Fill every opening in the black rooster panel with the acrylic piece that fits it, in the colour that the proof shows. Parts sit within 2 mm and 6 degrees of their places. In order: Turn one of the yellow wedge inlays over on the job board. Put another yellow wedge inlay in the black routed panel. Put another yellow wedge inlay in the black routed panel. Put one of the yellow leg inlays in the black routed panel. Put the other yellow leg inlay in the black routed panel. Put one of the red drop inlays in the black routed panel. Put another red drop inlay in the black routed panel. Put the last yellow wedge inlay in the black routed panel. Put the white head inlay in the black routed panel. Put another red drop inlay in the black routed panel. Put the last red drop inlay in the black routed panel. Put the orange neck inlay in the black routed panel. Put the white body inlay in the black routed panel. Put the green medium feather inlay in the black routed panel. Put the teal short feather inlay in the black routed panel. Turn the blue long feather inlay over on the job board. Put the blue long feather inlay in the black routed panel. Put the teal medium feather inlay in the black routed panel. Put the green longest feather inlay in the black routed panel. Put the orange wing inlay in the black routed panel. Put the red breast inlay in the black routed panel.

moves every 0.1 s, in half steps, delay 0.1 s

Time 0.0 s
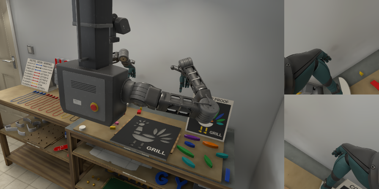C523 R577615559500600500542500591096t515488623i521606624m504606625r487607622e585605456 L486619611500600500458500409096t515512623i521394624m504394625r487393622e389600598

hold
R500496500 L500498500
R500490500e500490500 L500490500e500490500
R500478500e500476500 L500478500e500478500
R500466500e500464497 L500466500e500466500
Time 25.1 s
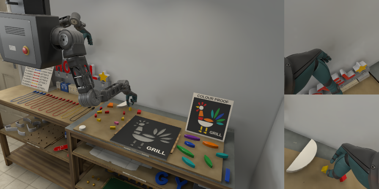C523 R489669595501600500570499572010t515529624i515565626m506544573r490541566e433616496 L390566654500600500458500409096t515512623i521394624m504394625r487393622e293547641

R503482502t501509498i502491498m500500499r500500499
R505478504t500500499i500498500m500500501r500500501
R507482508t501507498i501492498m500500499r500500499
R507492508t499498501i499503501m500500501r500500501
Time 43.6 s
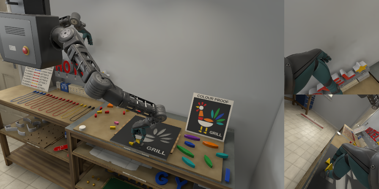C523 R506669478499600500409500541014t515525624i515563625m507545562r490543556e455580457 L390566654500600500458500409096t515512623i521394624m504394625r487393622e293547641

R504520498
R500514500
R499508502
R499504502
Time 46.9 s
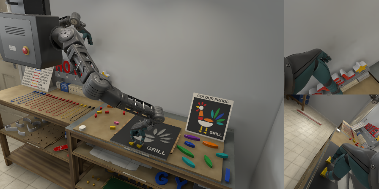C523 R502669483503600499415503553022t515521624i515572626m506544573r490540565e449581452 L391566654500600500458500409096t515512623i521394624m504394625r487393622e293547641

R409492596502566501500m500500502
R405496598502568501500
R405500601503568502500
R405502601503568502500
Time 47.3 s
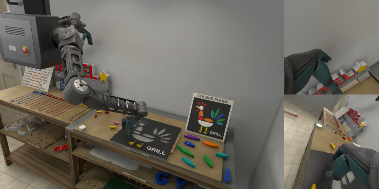C523 R483668503502600499448502585022t515521624i515572626m506543574r490540566e427586445 L390566654500600500458500409096t515512623i521394624m504394625r487393622e293547641

R407506600502568501500
R411508593502564501500
R434510571502548501500
R460510545502528501500
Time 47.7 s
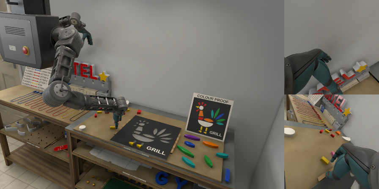C523 R466670521501600499489501599022t515521624i515572626m506544574r490540566e407590446 L390566654500600500458500409096t515512623i521394624m504394625r487393622e293547641

R484510520503512500500
R492510507
R498508499500502500500
R501504498
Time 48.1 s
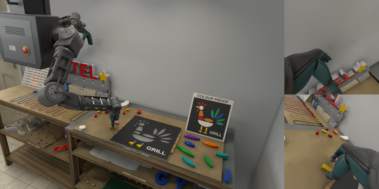C523 R464671523501600500494500600022t515521624i515572626m506544574r490540566e403592447 L390566654500600500458500409096t515512623i521394624m504394625r487393622e293547641

hold
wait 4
R500510500500498500500t500505500i500495500
R499518502
R499522502502498501500t500505500i500495500
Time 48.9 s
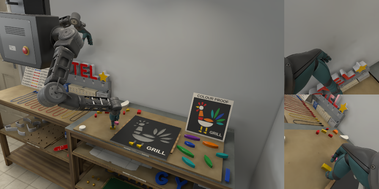C523 R464673523501600500494501600018t515524624i515570626m506544574r490540566e404593448 L390566654500600500458500409096t515512623i521394624m504394625r487393622e293547641

R499520502t500504500i500494500
R500514500t500504500
R500508500t499504500i500494500
Rt499504500i500494500
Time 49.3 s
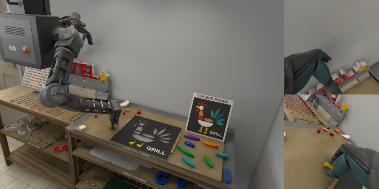C523 R464676523501600500493500600009t515529624i516563626m506544574r490540566e404594449 L390566654500600500458500409096t515512623i521394624m504394625r487393622e293547641

R500502500t500504500i501494500
Rt500504500i501494500
Rt500501499i500497499
Rt501505498i501494497m500500499
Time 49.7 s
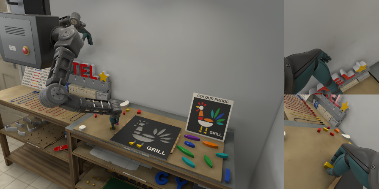C523 R464677523501600500493500600004t515532625i516558626m506544575r490540566e404594449 L390566654500600500458500409096t515512623i521394624m504394625r487393622e293547641

Rt501510497i501490496m500500497r500500497
Rt501511497
R500498500m500500497r500500497
R500490500m500500497r500500497
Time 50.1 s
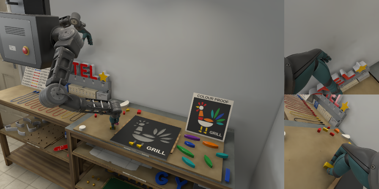C523 R464677523501600500493500600003t515533624i516557625m506544572r490540563e404594449 L390566654500600500458500409096t515512623i521394624m504394625r487393622e293547641

R504478498500498500500m500500497
R517466485500488500500m500500497r500500497
R535458469500474500500
R564462444500450500500m500500497r500501497
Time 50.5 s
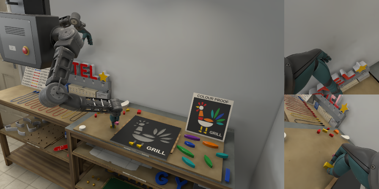C523 R465672522501600500488500599003t515533624i516557625m506544568r490540559e409590446 L390566654500600500458500409096t515512623i521394624m504394625r487393622e293547641

R587470426500430500500
R600482415500420500500m500500497r500501498
R600492415500420500500
R600504415500420500500m500500497r500501499
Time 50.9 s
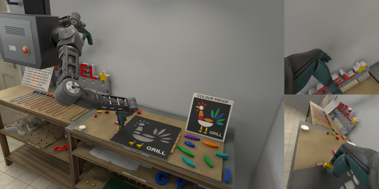C523 R482667506501600500443500582003t515533624i516557625m506544565r490541557e433585446 L390566654500600500458500409096t515512623i521394624m504394625r487393622e293547641

R594512419498422499500
R575518434498438499500
R549522454498458499500
R521524476497478500500
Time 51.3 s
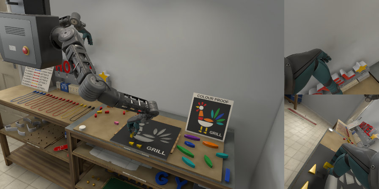C523 R500669492500600501411500546003t515533624i516557625m506544563r490542556e452582455 L391566654500600500458500409096t515512623i521394624m504394625r487393622e293547641

R506520492
R500514500
R500510500
hold
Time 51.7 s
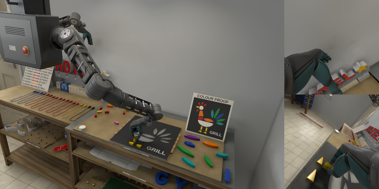C523 R501672490500600500408500540003t515533624i516557625m506544563r490542556e454582457 L390566654500600500458500409096t515512623i521394624m504394625r487393622e293547641

hold
hold
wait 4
R497502500500504500500
R494504501500506500500
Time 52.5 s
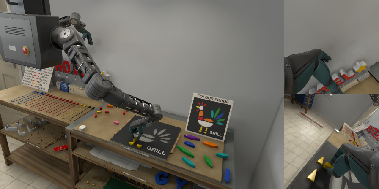C523 R501673490500600500409500541003t515533624i516557625m506544563r490542556e453583457 L390566654500600500458500409096t515512623i521394624m504394625r487393622e293547641

R494508501
R499510502
R502510501
R500506500
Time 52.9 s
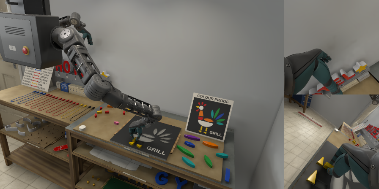C523 R501674490500600500410500543003t515533624i516557625m506544563r490542556e453584457 L390566654500600500458500409096t515512623i521394624m504394625r487393622e293547641

R500504500
hold
hold
hold
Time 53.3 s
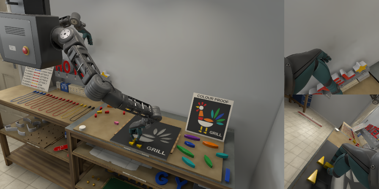C523 R501675490500600500410500543003t515533624i516557625m506544563r490542556e453584458 L390566654500600500458500409096t515512623i521394624m504394625r487393622e293547641

hold
R500500500500502500500t501505499i501496499
R500502500t499500500i500499500
Rt500498500i500502500
Rt500496500i499504500
R500496500500498500500t500490500i499513500m500500502r500499502
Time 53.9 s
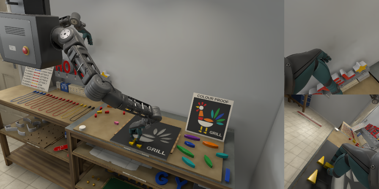C523 R501675490500600500410500544006t514531624i516559626m506544563r490542556e453584458 L390566654500600500458500409096t515512623i521394624m504394625r487393622e293547641

R500492500t500490500i499513500m500497504r500499505
R500488500t501495500i500508500m500499507r500498507
R500486500m500500506r500499506
R496480505500502500500m500501506r500500505
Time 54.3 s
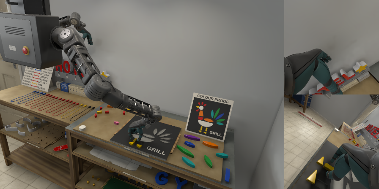C523 R501674490500600500410500543020t515522624i515571626m506542569r490540562e453583457 L390566654500600500458500409096t515512623i521394624m504394625r487393622e293547641

R489474514500504500500m500501504r500500503
R470476535500508500500m500500502e482490478
R450484560500514500500m500500502
R430492585500520500500
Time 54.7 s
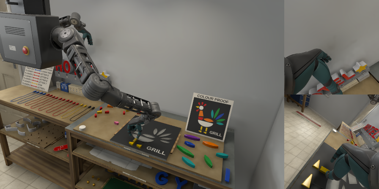C523 R497669495501600499411501546020t515522624i515571626m506543573r490540566e449582453 L390566654500600500458500409096t515512623i521394624m504394625r487393622e293547641

R417496600502524501500
R410500608502526501500
R408500611502526501500
R408500611502526501500
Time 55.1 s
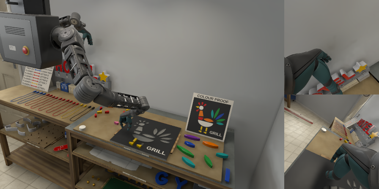C523 R480668515501600499421501561020t515522624i515571626m506543574r490540566e440587451 L390566654500600500458500409096t515512623i521394624m504394625r487393622e293547641

R409500612500526500500
R409500612500526500500
R408498611502524501500
R406500610502524501500
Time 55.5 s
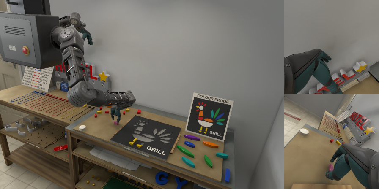C523 R461668538501600499433501574020t515522624i515571626m506543574r490540566e433593454 L390566654500600500458500409096t515512623i521394624m504394625r487393622e293547641

R408500611502526501500
R408500611500526500500
R409498606501524498500e455554551
R420502595501522498500e449550552
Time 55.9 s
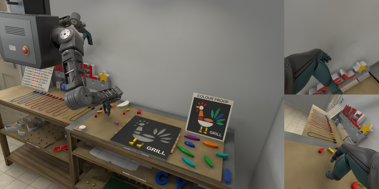C523 R443668561500600500448501585020t515522624i515571626m506543574r490540566e426604463 L390566654500600500458500409096t515512623i521394624m504394625r487393622e293547641

R435506576502518501500e452542549
R459510549502510501500
R479512524500506500500
R492514507
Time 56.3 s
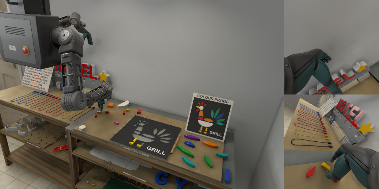C523 R431670575500600500457500590020t515522624i515571626m506543574r490540566e419610470 L390566654500600500458500409096t515512623i521394624m504394625r487393622e293547641

R499512502
R500508500
R501504498
hold
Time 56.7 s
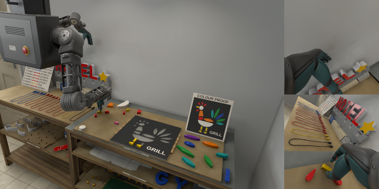C523 R431672575501600500458500591020t515522624i515571626m506543574r490540566e419610471 L390566654500600500458500409096t515512623i521394624m504394625r487393622e293547641

hold
R500500500
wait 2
R500510500t500504500i500494500
R500518500
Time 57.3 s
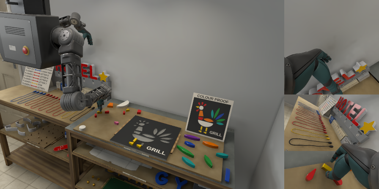C523 R431673575501600500458500591018t515523624i515570626m506543574r490540566e419610471 L390566654500600500458500409096t515512623i521394624m504394625r487393622e293547641

R500520500t500504500i500494499
R500518500t500504500i500494499
R500514500503500500500i500495500
R500510500t499504500
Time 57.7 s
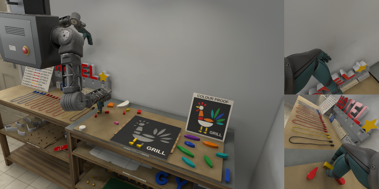C523 R431676575501600501458499591009t515528624i515562625m506543574r490540566e419610471 L390566654500600500458500409096t515512623i521394624m504394625r487393622e293547641

Rt499504500i500496500
Rt500504500i501495500
Rt500504500i500495500
Rt500501500i500499500
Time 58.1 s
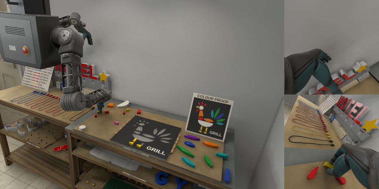C523 R431677575501600501458499591004t515532625i516558626m506543574r490540566e419610471 L390566654500600500458500409096t515512623i521394624m504394625r487393622e293547641

Rt501505499i501495498m500500499r500500499
Rt501509497i502491496m500500497r500500497
Rt501510497
Rt501511497i501490497m500500497r500500497
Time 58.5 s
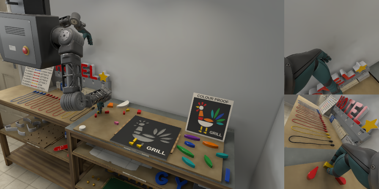C523 R431677575501600501458499591003t515533624i516557625m507543572r490540563e419610471 L390566654500600500458500409096t515512623i521394624m504394625r487393622e293547641

R500490500t501510497m500500497r500500497
R501478498m500500497
R507464495500498500500m500500497r500500497
R511456489
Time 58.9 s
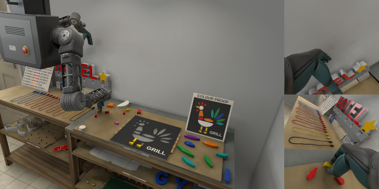C523 R431673575501600501458499591002t515533624i516557625m507543569r490540560e419610470 L390566654500600500458500409096t515512623i521394624m504394625r487393622e293547641

R531458471500494500500m500500497r500501497e521482476
R548470449499488502500e533472465
R572484422497482500500m500500497r500501498e547458453
R587494406500480500500e552446447
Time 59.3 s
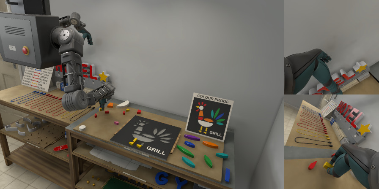C523 R440666565500600501451500587002t515533624i516557625m507544565r490541557e426604463 L390566654500600500458500409096t515512623i521394624m504394625r487393622e293547641

R597500396500478500500e550444450
R598502394500476500500m500501498r500502499e542448459
R598500394500476500500e536454470
R598500394500476500500e533460478
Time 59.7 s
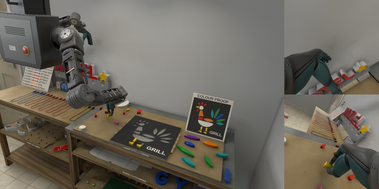C523 R459666544500600501437499577003t515533624i516557625m507545563r490543556e434593454 L390566654500600500458500409096t515512623i521394624m504394625r487393622e293547641

R598502394500476500500
R598502394498476499500
R597500393498476499500
R597500393498476499500
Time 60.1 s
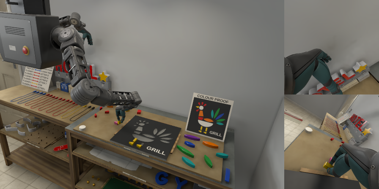C523 R479666522500600501424500565003t515533624i516557625m507545563r490543556e441587452 L390566654500600500458500409096t515512623i521394624m504394625r487393622e293547641

R596500395498476499500
R596500395498476499500
R594500396498476499500
R591502401498476499500
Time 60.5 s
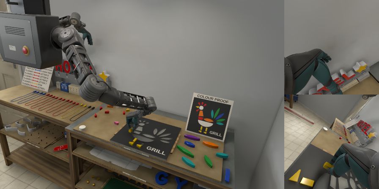C523 R497666503500600501416500554003t515533624i516557625m507545563r490543556e448583453 L390566654500600500458500409096t515512623i521394624m504394625r487393622e293547641

R577506415498480499500
R559514435497484500500
R537522460497490500500
R519524479498494499500
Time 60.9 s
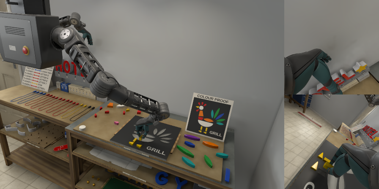C523 R512668486500600501409499542003t515533624i516557625m507545563r490543556e460581462 L390566654500600500458500409096t515512623i521394624m504394625r487393622e293547641

R506524492
R502520497
R500514503498500499500
R500508500
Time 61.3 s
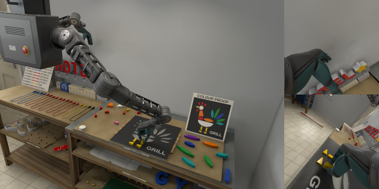C523 R513673485500600500409500541003t515533624i516557625m507545563r490543556e462582465 L390566654500600500458500409096t515512623i521394624m504394625r487393622e293547641

hold
R500502500
hold
hold
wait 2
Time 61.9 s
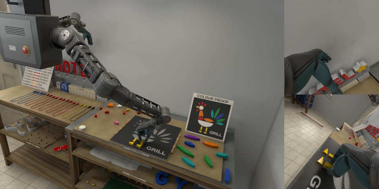C523 R513673485501600500409501541003t515533624i516557625m507545563r490543556e462583465 L390566654500600500458500409096t515512623i521394624m504394625r487393622e293547641

hold
R497500500500502503500
R496502502501504506500
R497506500
R500508500
R500508500
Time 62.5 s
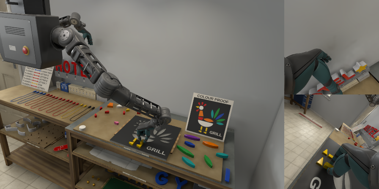C523 R512674485498600500409498542003t515533624i516557625m507545563r490543556e462584467 L390566654500600500458500409096t515512623i521394624m504394625r487393622e293547641

R500506500
R500504500
hold
hold
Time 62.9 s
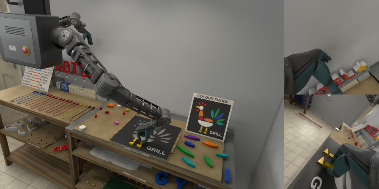C523 R512675485498600500409498542003t515533624i516557625m507545563r490543556e462584468 L390566654500600500458500409096t515512623i521394624m504394625r487393622e293547641

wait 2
R500502500502502501500t501505499i501495499
Rt500501500i500499500
Rt500498500i500502500
R500500500500498500500t500496500i499504500
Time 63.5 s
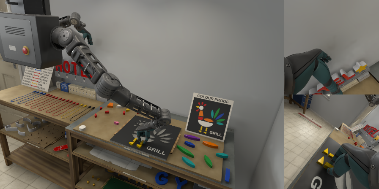C523 R512675485497600501410497543004t515532624i516558626m507545563r490543556e462584468 L390566654500600500458500409096t515512623i521394624m504394625r487393622e293547641

R500498500t500490500i499512499m500500502r500499502
R500494500t500488500i499514499m500497504r500499505
R500488500t500493500m500499507r500499505
R500484500m500500506r500499505
